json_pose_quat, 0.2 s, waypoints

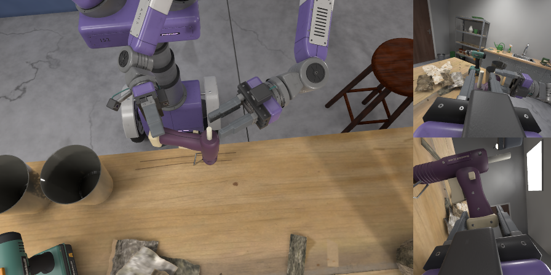R 556 69 243, 97 26 0, 0 0 100, 63. L 570 204 316, 42 -91 -1, -91 -42 0, 32. Camera 815 172 864, -37 1 -93, 9 100 -3
{"right": {"position": [0.556, 0.069, 0.243], "rotation": [0.431, 0.431, 0.560, 0.561], "gripper": 0.063}, "left": {"position": [0.570, 0.204, 0.316], "rotation": [0.378, 0.598, -0.382, 0.595], "gripper": 0.032}}

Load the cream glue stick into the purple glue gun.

{"right": {"position": [0.558, 0.070, 0.242], "rotation": [0.428, 0.439, 0.555, 0.562], "gripper": 0.054}, "left": {"position": [0.556, 0.235, 0.323], "rotation": [0.385, 0.595, -0.375, 0.597]}}
